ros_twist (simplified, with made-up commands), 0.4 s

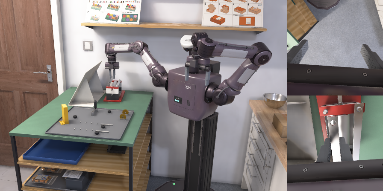R 25 -788 166, 0 0 -100, -65 76 0, 17. L 259 165 384, 0 0 -100, 0 100 0, 110. Base. Camera 1447 940 779, -68 -66 -33, -70 72 2

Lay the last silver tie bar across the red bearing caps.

right_twist: {linear: {x: -0.003, y: -0.051, z: -0.040}, angular: {x: 0.00, y: 0.00, z: 0.00}}
right_gripper: {position: 0.000}
left_twist: {linear: {x: 0.000, y: -0.001, z: 0.000}, angular: {x: 0.00, y: 0.00, z: 0.00}}
left_gripper: {position: 0.110}
cmd_vel: {linear: {x: 0.000, y: 0.000}, angular: {z: 0.000}}
